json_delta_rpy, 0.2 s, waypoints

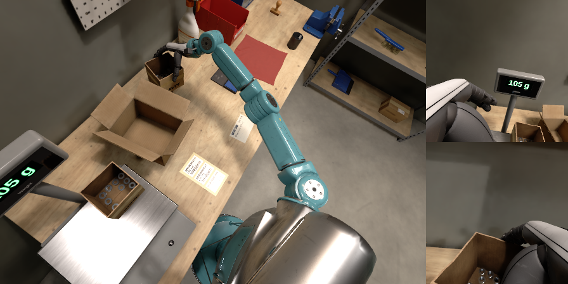R 733 -408 1038, 17 55 -82, 95 -31 0, 96, tips 15 -13 122, 22 110 122, 4 106 125. L 390 210 1355, 22 -72 -66, -94 -34 7, 96, tips 15 12 123, 21 -106 124, 4 -106 125. Camera 348 25 1678, 9 -40 -91, -84 -53 15

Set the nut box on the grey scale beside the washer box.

{"right": {"position": {"x": -16.3, "y": -4.0, "z": 36.4}, "rotation": {"roll": -0.1, "pitch": -0.2, "yaw": 1.8}, "grip": 0.95, "thumb": {"thumb_x": 0.4, "thumb_y": 10.1, "thumb_z": 2.5}, "index": {"index_x": -0.5, "index_y": -6.8, "index_z": 2.1}, "middle": {"middle_x": 0.4, "middle_y": -4.8, "middle_z": 0.5}}, "left": {"position": {"x": -0.9, "y": 0.0, "z": 0.4}}}
